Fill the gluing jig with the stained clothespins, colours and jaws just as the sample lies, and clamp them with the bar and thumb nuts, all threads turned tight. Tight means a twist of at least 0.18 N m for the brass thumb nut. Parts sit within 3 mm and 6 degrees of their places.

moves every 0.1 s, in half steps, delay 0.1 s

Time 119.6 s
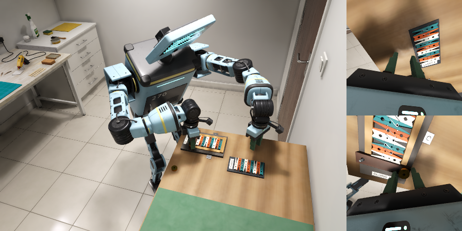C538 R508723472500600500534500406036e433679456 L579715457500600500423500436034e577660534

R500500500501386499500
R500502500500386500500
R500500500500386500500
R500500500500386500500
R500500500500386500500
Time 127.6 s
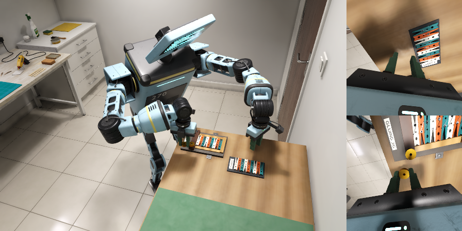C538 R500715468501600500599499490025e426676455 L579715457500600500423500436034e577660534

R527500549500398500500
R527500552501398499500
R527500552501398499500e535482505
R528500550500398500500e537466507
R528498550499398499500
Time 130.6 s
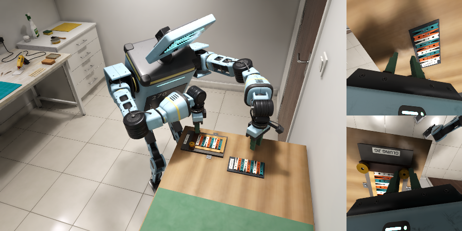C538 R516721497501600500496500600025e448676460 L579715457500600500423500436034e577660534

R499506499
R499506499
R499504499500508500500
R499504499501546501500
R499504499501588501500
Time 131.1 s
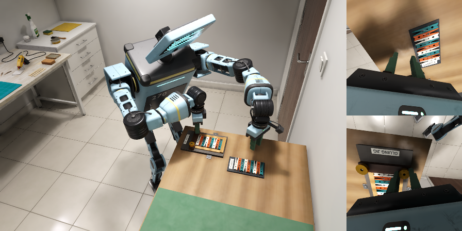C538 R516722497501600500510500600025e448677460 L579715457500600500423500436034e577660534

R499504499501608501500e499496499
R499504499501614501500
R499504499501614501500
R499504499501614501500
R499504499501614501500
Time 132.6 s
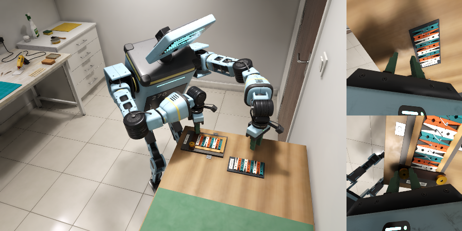C538 R516722497501600499502499400025e448677460 L579715457500600500423500436034e577660534

R499502499501614501500
R499502499501614501500
R499502499501614501500
R499502499501612501500
R499500499501612501500e500496500
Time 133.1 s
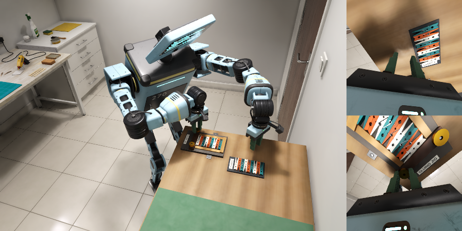C538 R516722497500600500409500458025e449677460 L579715457500600500423500436034e577660534

R499500499500614500500
R499500499500614500500
R499500499501614501500
R499500499501606501500
R499500499501566501500
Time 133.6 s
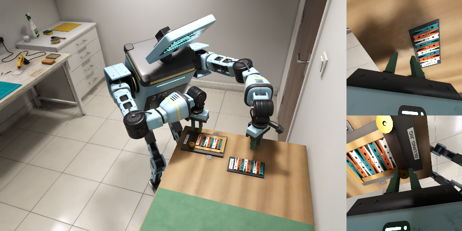C538 R516722497501600500413501548025e449676460 L579715457500600500423500436034e577660534

R499500499501524501500
hold
R499500499500502500500
hold
hold
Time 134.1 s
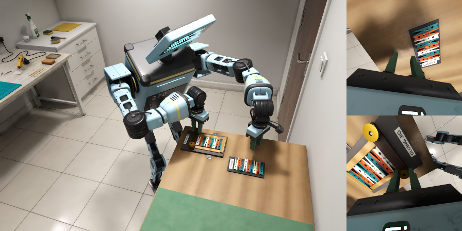C538 R516722497501600500424501565025e449676460 L579715457500600500423500436034e577660534

R499500499500452500511
R499498499500402500500
R499498499500384500500
R500500500500384500500e500494500
R500500500500382500500
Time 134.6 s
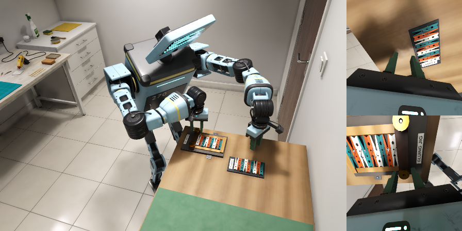C538 R516722497500600500400500503036e448677460 L579715457500600500423500436034e577660534

R500500500499382499500
R501500501499384499500
R500500500500384500500
R500500500500382500500
R500500500501382499500
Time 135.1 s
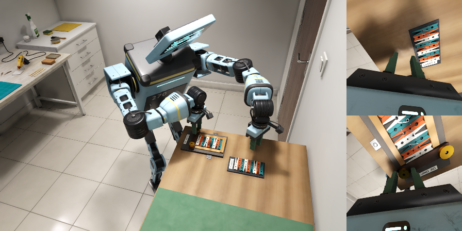C538 R516722497500600500462500407036e449676460 L579715457500600500423500436034e577660534

R500500500500382500500
R500500500499384499500
R500500500499384499500
R500500500500382500500
R500500500500382500500
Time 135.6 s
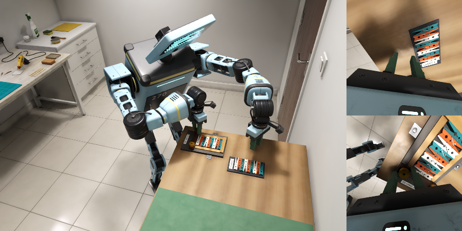C538 R516722497500600500565500424036e449677460 L579715457500600500423500436034e577660534

R500500500500384500500e499494499
R500500500500384500500
R500500500500382500500
R500500500501382499500
R500500500501384499500
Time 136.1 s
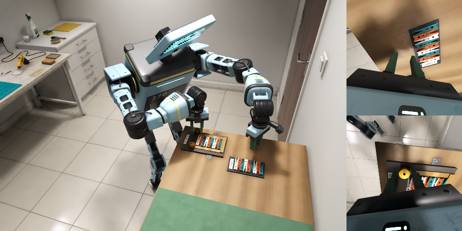C538 R516722497500600500599500513036e449676460 L579715457500600500423500436034e577660534

R500500500499384499500
R500500500499382499500
R500500500500382500500
R500500500500384500500
R500500500499384499500e500494500
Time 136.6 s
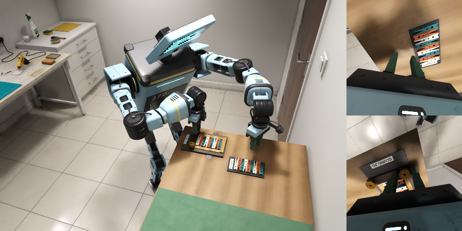C538 R516722497500600500524500597036e449677460 L579715457500600500423500436034e577660534

R500500500499398499480
R500500500500480500500
R500500500501568501500
R501500499501610501500
R501500499501618501500
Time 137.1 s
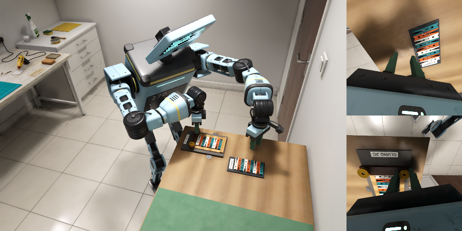C538 R516722497501600500527500596025e448677460 L579715457500600500423500436034e577660534

R500500497500618500500
R500500497500618500500
R500500497501618501500e500494500
R500500497501618501500
R500500497501618501500
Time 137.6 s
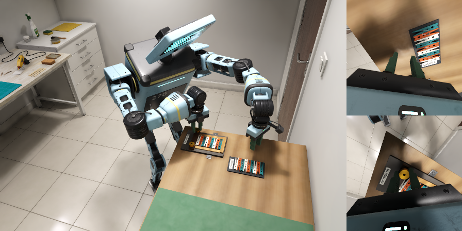C538 R516722497501600500598499520025e449676460 L579715457500600500423500436034e577660534

R500500497500618500500
R499500496500618500500
R499500496501620501500
R497500497501620501500
R497500497500618503500
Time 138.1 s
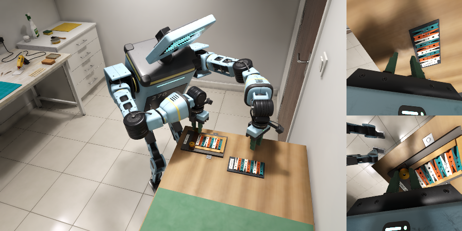C538 R516722497501600500562499421025e448677460 L579715457500600500423500436034e577660534

R497500497500618503500e500492500
R497500497501618501500
R497500497501618501500
R496500498501618501500
R497500500503618503500
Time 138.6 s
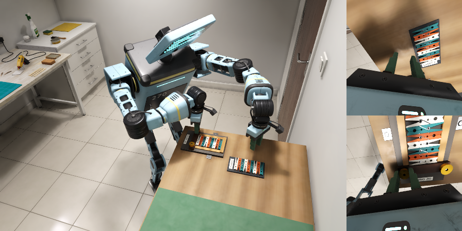C538 R516722497501600499458500409025e448676460 L580715457500600500423500436034e577660534

R497500500503618503500
R497500500501618501500
R497500500501618501500e500494500
R497500500501618501500
R497500500501616501500
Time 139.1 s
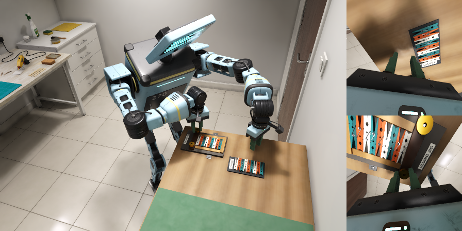C538 R516722497501600499400501496025e449676460 L579715457500600500423500436034e577660534

R499500501501616501500
R500500500503610500500
R500500500503570500500
hold
R500500500500504500500
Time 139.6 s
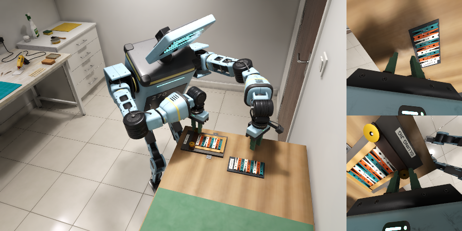C538 R516722497501600500424501565025e448676460 L579715457500600500423500436034e577660534

hold
hold
R500500500500450500511
R500500500500402500500
R500500500500384500500
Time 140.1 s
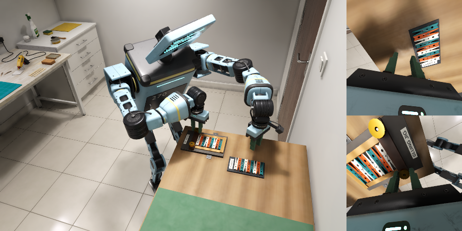C538 R516722497500600500406500534036e448677460 L579715457500600500423500436034e577660534

R500500500500384500500
R500500500499382499500e500494500
R500500500499382499500
R500500500500384500500
R500500500500384500500
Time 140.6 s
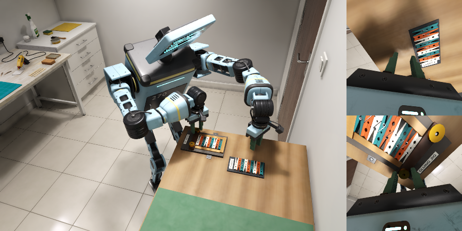C538 R516722497500600500426500432036e449676460 L579715457500600500423500436034e577660534

R500500500501382499500
R500500500501382499500
R500500500499384499500
R500500500499384499500
R500500500500382500500
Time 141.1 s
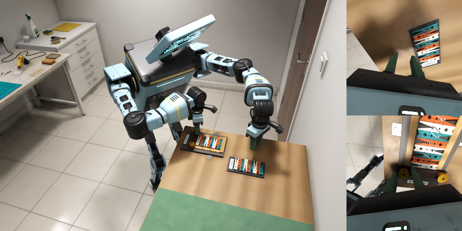C538 R516722497500600500516500401036e448677460 L579715457500600500423500436034e577660534

R500500500500382500500
R500500500499384499500e500494500
R500500500500384497500
R500500500500382500500
R500500500500382500500
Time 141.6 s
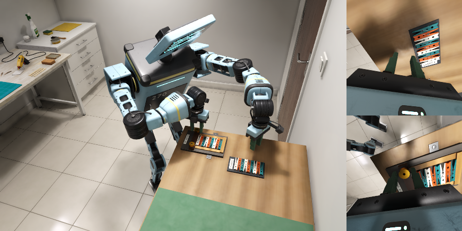C538 R516722497501600500598499480036e448677460 L579715457500600500423500436034e577660534

R500500500500384500500
R500500500500384500500
R500500500500382500500
R500500500499382499500
R500500500499384499500
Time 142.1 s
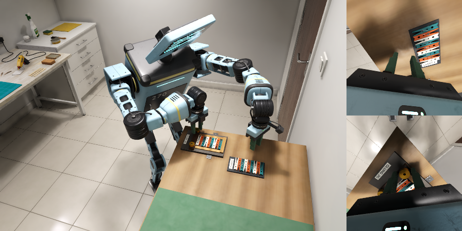C538 R516722497501600500562500578036e449677460 L579715457500600500423500436034e577660534

R500500500500384500500
R500500500500382500500
R500500500500398500480e499494499
R500500500500480500500
R499500499500568500500
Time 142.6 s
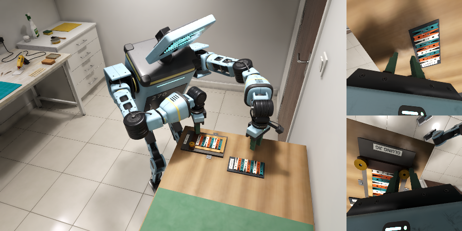C538 R516722497500600500488500599025e449677460 L579716457500600500423500436034e577660534

R499500499500610500500
R499500499501618501500
R499500499501618501500
R499500499501618501500
R499500499501618501500
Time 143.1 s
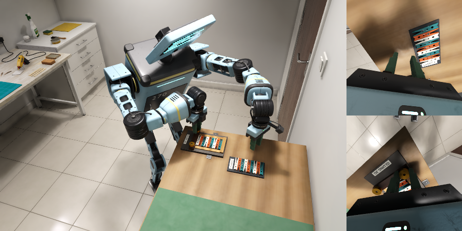C538 R516722497501600500581499559025e448677460 L579715457500600500423500436034e577660534

R499500499501618501500e500494500
R499500499501618501500
R499500499500618503500
R499500499500618503500
R499500499501618501500
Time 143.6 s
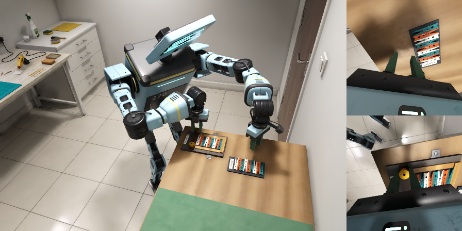C538 R516722497501600500594499465025e448677460 L579715457500600500423500436034e577660534

R499500499501618501500
R499500499501618501500
R499500499501616501500
R499500499501616501500e500494500
R499500499503618503500
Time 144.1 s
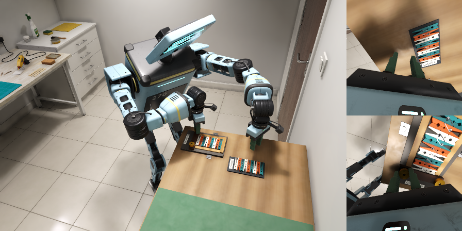C538 R516722497501600499512499401025e449677460 L579715457500600500423500436034e577660534

R499500499503618503500
R499500499501618501500
R499500499501618501500
R499500499501616501500
R499500499500616500500
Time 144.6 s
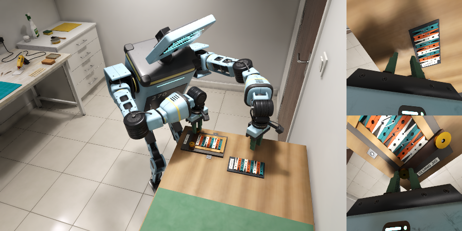C538 R516722497500600500411500454025e449677460 L579715457500600500423500436034e577660534

R499500499500618500500
R499500499501618501500e500494500
R499500499501618501500
R499500499501610501500
R499500499501568501500
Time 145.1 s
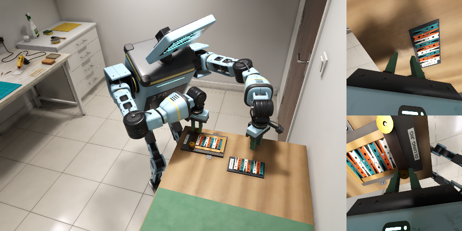C538 R516722497501600500417501556025e448676460 L579715457500600500423500436034e577660534

R499500499501524501500
hold
hold
R499500499500452500511
R499500499500402500500
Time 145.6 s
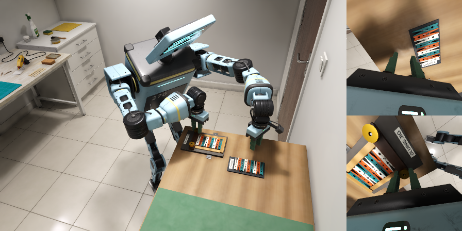C538 R516722497501600499416501554033e448676460 L579715457500600500423500436034e577660534

R500500500500382500500
R501500501500382500500
R501500501500384500500
R500500500500384500500
R500500500500382500500e500494500
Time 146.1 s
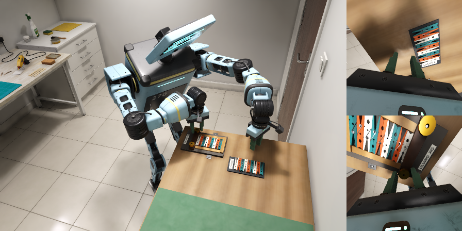C538 R516722497500600500413500450036e448677460 L579715457500600500423500436034e577660534

R500500500499382499500
R500500500499382499500
R499502501500384500500
R500500500500384500500
R500500500501382499500
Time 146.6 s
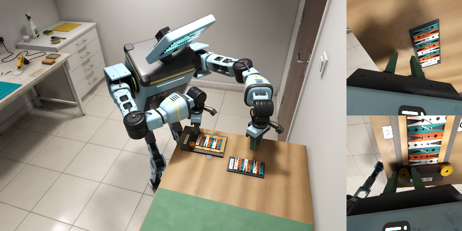C538 R516722497500600500505500400036e449677460 L579715457500600500423500436034e577660534

R500500500501382499500
R500500500499384499500
R500500500499384499500
R500500500500382500500
R500500500500382500500e500494500
